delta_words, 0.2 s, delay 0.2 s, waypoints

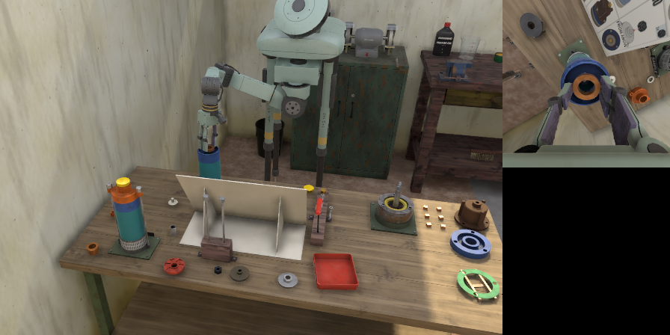R -178 881 1583, -8 99 -9, -66 -13 -74, 46. Base. Camera 1142, 0 53 85, 100 0 0

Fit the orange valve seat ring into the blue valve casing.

R down 12 tipnear 1 tipleft 1 close 4 B500500500
